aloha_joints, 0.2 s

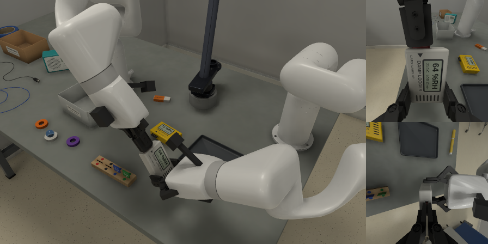R joints 21 0 15 128 39 40 -161, 431 21 200, -1 50 -87, 18 85 49, 1. L joints -73 88 80 137 -43 40 -66, 432 82 117, -17 -86 -48, -98 20 0, 54. Camera 826 313 679, -68 -32 -66, -42 91 -1
[-1.270, 1.541, 1.391, 2.396, -0.743, 0.698, -1.155, 0.61, 0.368, -0.001, 0.266, 2.242, 0.682, 0.699, -2.818, 0.01]

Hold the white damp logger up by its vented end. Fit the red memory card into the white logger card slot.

[-1.267, 1.542, 1.396, 2.399, -0.741, 0.696, -1.152, 0.50, 0.368, -0.009, 0.266, 2.248, 0.681, 0.700, -2.817, 0.00]
